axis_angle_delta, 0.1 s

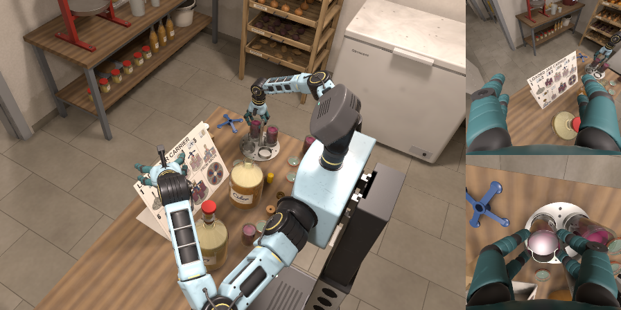R 507 -477 872, 0 0 -100, -99 -15 0, 39, tips 19 -27 130, 19 28 131, -19 27 130, -19 -27 130. L 471 240 1306, 63 -53 -57, -64 -77 0, 112, tips 19 66 131, 19 -66 131, -19 -66 131, -19 66 131. Base. Camera -41 764 2198, 31 -57 -76, -86 -51 4

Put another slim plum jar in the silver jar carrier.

right position: 0.0 0.0 -0.6; rotation: -0.64 -0.62 -0.46 0.1; gripper: 2.4; thumb: -0.1 2.4 -0.8; index: 0.2 -4.0 -2.0; middle: 0.2 -3.8 -1.8; ring: 0.2 3.8 -1.8
left position: 0.0 0.0 0.0
base: 0.0 0.0 0.0
